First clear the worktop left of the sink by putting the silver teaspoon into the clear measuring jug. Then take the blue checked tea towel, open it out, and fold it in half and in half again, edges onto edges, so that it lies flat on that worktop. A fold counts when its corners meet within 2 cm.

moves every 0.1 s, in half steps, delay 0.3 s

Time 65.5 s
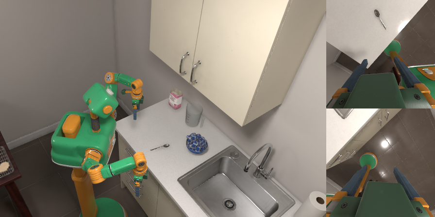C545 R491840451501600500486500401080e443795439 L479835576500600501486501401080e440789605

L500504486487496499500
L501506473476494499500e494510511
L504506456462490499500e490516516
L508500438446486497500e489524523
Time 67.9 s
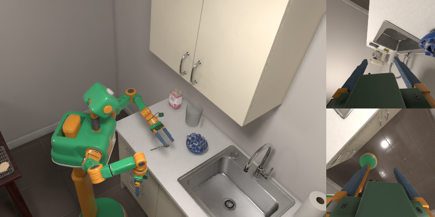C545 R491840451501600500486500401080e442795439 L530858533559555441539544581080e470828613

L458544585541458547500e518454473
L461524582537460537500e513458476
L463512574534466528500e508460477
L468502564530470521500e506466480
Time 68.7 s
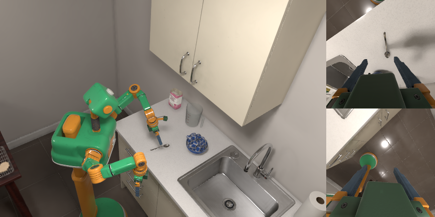C545 R491840451501600500486500401080e442795440 L516874563527596504470504595080e475812605

L499500501
L499500501500500500500
hold
hold
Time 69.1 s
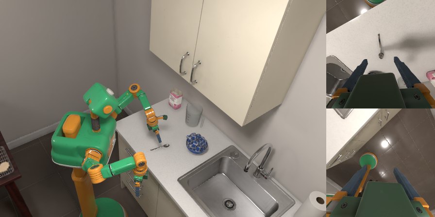C545 R491840451501600500486500401080e442795439 L515874565525597508467500594080e475811604

hold
L497500500
hold
hold
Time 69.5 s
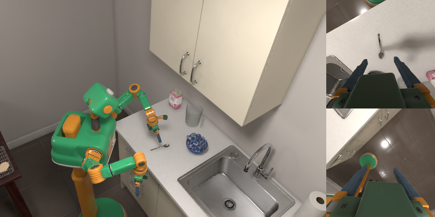C545 R491840451501600500486500401080e442795439 L515874565524597508467500594080e475811604

L497510500500500500460
L496524499500500500460
L497542500500500500468
L497558500
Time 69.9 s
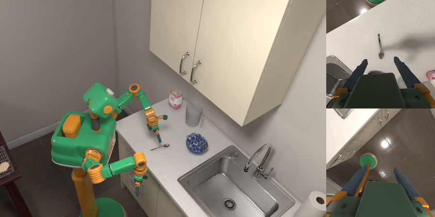C545 R491840451501600500486500401080e442795439 L515874565524597508467500594068e475811604

L497570500
L496574499
L496570499
L496564499e516522487
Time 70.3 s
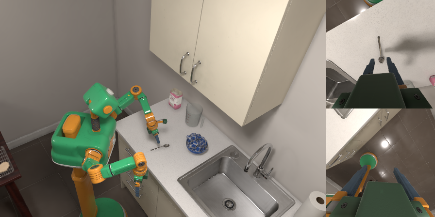C545 R491840451501600500486500401080e442795439 L514886564524597509467500594036e478816604

L497548500
L497530500
L496514499
L497504500
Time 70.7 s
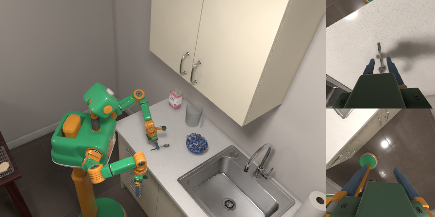C545 R491840451501600500486500401080e442795439 L514899564524597509467500594036e481821602

L497500500500498500500
hold
hold
hold
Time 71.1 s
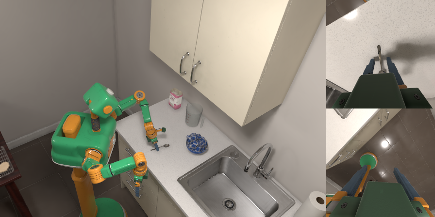C545 R491840451501600500486500401080e442795439 L514901564524597509467500594036e481822601

L499504501
L499510501
L497512500
L497512500
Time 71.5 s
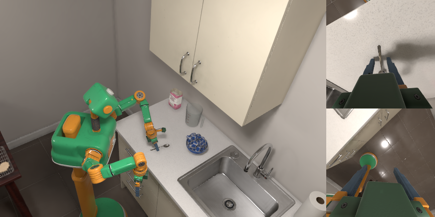C545 R491840451501600500486500401080e442795439 L514902564524597509466500594036e481822601

L499510501
L497500500
L499500501
hold
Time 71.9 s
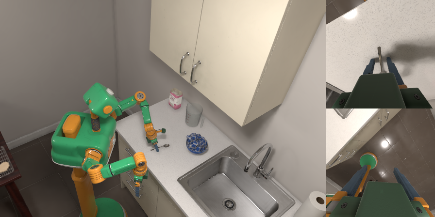C545 R490840451501600500486500401080e442795439 L514904564524597509466500594036e482823601

hold
hold
hold
L497500500500500500464
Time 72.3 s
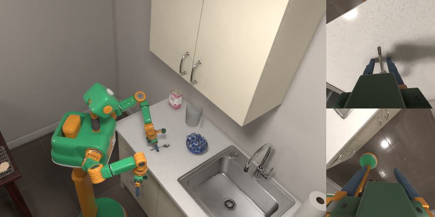C545 R491840451501600500486500401080e442795440 L514904564524597509466500594036e482823601

hold
hold
L500500500
hold
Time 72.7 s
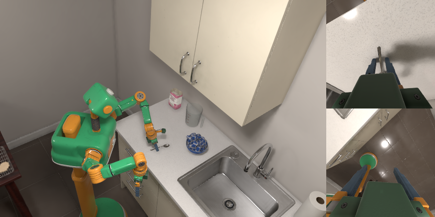C545 R491840451501600500486500401080e442795439 L514904564524597509466500594007e482823601

hold
L497488503499494499500
L497474503496486499500
L500458503494476497500
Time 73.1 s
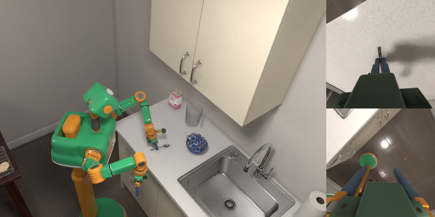C545 R491840451501600500486500401080e442795439 L514904564524597509466500594007e482823601

L501444507493464496500
L506434511490454493500
L510428516489448492500
L511430520487446490500
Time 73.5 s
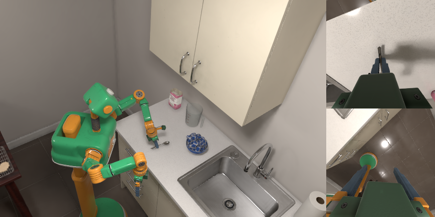C545 R491840451501600500486500401080e442795439 L514895565525596509451504587007e479820603

L513434521487446490500
L517438523487446490500
L518442524486446489500
L521448527484446487500e486484506
